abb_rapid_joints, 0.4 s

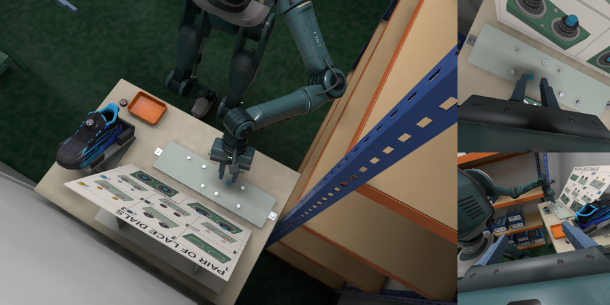R joints 2 48 25 121 -50 87 -50, 325 -237 247, 6 97 -22, 100 -6 2, 110. L joints 44 53 -39 101 -130 88 44, 536 346 61, 39 9 -92, 24 -97 0, 27. Torso joints 386. Base. Camera 778 473 1015, -30 -16 -94, -50 87 1
T_ROB_R: MoveAbsJ [1.5,48.0,25.0,120.9,-49.9,87.5,-49.8], vmax, fine, tool0;
T_ROB_R: g_MoveTo 110.0;
T_ROB_L: MoveAbsJ [44.4,52.9,-39.0,100.5,-130.5,88.3,44.2], vmax, fine, tool0;
T_ROB_L: g_MoveTo 27.0;
Set_torso [386.0];
Set_base [0.0,0.0,0.0];

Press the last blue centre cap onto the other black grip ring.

T_ROB_L: MoveAbsJ [44.1,52.4,-39.4,98.1,-131.3,86.3,42.8], vmax, fine, tool0;
Set_base [0.0,0.2,0.0];
